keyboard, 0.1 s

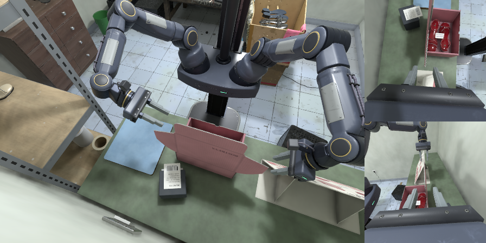R -92 543 347, 86 39 -33, -36 0 -93, 40. L 285 626 202, -38 91 15, 36 0 93, 40. Base. Camera 933, -4 85 52, 100 5 0

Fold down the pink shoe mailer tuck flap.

R> d4 f2 s2
